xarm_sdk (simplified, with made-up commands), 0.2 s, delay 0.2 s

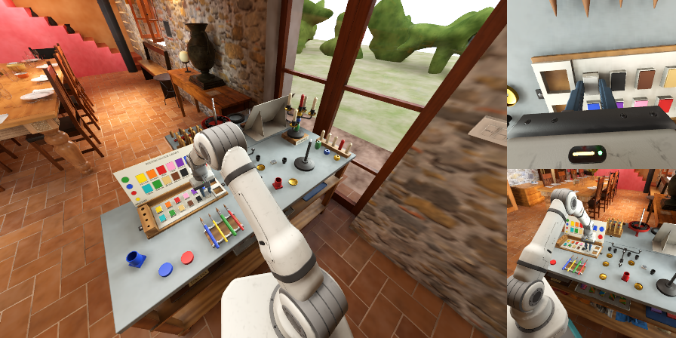R 601 300 44, 0 -1 -100, -49 87 -1, 25. Base. Camera 7 139 745, 72 -11 -69, -15 -99 0
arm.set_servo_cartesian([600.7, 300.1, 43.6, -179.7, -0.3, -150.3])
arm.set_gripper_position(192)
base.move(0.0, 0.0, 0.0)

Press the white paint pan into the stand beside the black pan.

arm.set_servo_cartesian([600.7, 299.2, 63.1, -179.7, -0.3, -150.3])
arm.set_gripper_position(2)
base.move(-0.1, 0.0, 0.0)
